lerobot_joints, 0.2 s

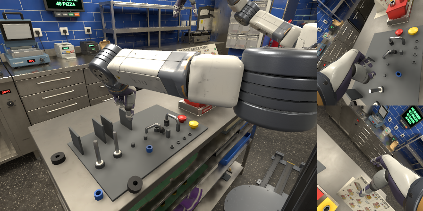R joints 113 24 -68 72 -107 101 -136, 623 -125 445, 0 0 -100, 100 0 0, 96, tips 15 -12 123, 21 106 124, 4 106 125, -13 107 122, -28 104 102. L joints 103 69 -106 77 128 -66 -60, 567 416 136, 0 -1 -100, -51 86 -1, 7, tips 15 -30 123, 16 -61 124, 6 -43 73, -10 -40 65, -21 -39 58. Torso joints 660. Base. Camera 233 792 421, 46 -77 -45, -86 -51 0
{"right_j1.pos": 113.1, "right_j2.pos": 24.0, "right_j3.pos": -68.3, "right_j4.pos": 72.2, "right_j5.pos": -107.2, "right_j6.pos": 100.8, "right_j7.pos": -135.8, "right_grip.pos": 100, "right_thumb_x.pos": 14.9, "right_thumb_y.pos": -12.0, "right_thumb_z.pos": 123.1, "right_index_x.pos": 21.1, "right_index_y.pos": 105.6, "right_index_z.pos": 124.2, "right_middle_x.pos": 3.9, "right_middle_y.pos": 106.3, "right_middle_z.pos": 125.3, "right_ring_x.pos": -12.5, "right_ring_y.pos": 106.7, "right_ring_z.pos": 121.6, "right_little_x.pos": -28.1, "right_little_y.pos": 104.4, "right_little_z.pos": 102.2, "left_j1.pos": 102.8, "left_j2.pos": 69.0, "left_j3.pos": -106.4, "left_j4.pos": 76.9, "left_j5.pos": 127.7, "left_j6.pos": -65.6, "left_j7.pos": -60.0, "left_grip.pos": 8, "left_thumb_x.pos": 15.3, "left_thumb_y.pos": -29.8, "left_thumb_z.pos": 123.2, "left_index_x.pos": 15.7, "left_index_y.pos": -60.9, "left_index_z.pos": 124.2, "left_middle_x.pos": 6.2, "left_middle_y.pos": -43.2, "left_middle_z.pos": 72.6, "left_ring_x.pos": -9.6, "left_ring_y.pos": -40.4, "left_ring_z.pos": 64.8, "left_little_x.pos": -21.2, "left_little_y.pos": -39.5, "left_little_z.pos": 58.4, "t1.pos": 660.1, "forward.pos": 0.0, "left.pos": 0.0, "turn_left.pos": 0.0}

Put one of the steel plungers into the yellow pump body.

{"right_j1.pos": 113.2, "right_j2.pos": 23.9, "right_j3.pos": -68.3, "right_j4.pos": 72.0, "right_j5.pos": -107.2, "right_j6.pos": 100.9, "right_j7.pos": -135.9, "right_grip.pos": 100, "right_thumb_x.pos": 14.9, "right_thumb_y.pos": -12.0, "right_thumb_z.pos": 123.1, "right_index_x.pos": 21.1, "right_index_y.pos": 105.6, "right_index_z.pos": 124.3, "right_middle_x.pos": 3.9, "right_middle_y.pos": 106.3, "right_middle_z.pos": 125.3, "right_ring_x.pos": -12.6, "right_ring_y.pos": 106.7, "right_ring_z.pos": 121.6, "right_little_x.pos": -28.1, "right_little_y.pos": 104.4, "right_little_z.pos": 102.2, "left_j1.pos": 99.9, "left_j2.pos": 67.0, "left_j3.pos": -104.3, "left_j4.pos": 64.8, "left_j5.pos": 130.2, "left_j6.pos": -71.2, "left_j7.pos": -68.8, "left_grip.pos": 5, "left_thumb_x.pos": 15.2, "left_thumb_y.pos": -30.4, "left_thumb_z.pos": 123.0, "left_index_x.pos": 15.2, "left_index_y.pos": -61.3, "left_index_z.pos": 124.0, "left_middle_x.pos": 6.1, "left_middle_y.pos": -43.7, "left_middle_z.pos": 72.6, "left_ring_x.pos": -9.7, "left_ring_y.pos": -40.3, "left_ring_z.pos": 65.5, "left_little_x.pos": -21.1, "left_little_y.pos": -39.9, "left_little_z.pos": 58.4, "t1.pos": 659.6, "forward.pos": 0.0, "left.pos": -0.1, "turn_left.pos": 0.0}
